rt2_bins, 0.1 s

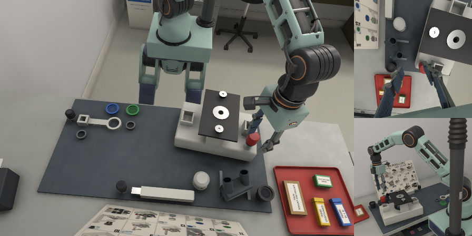R 524 290 207, 0 -1 -100, -92 -39 0, 56. Base. Camera 862 56 767, -56 -1 -83, -9 99 5

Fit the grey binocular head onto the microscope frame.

0 136 125 127 128 128 158 91 128 128 128
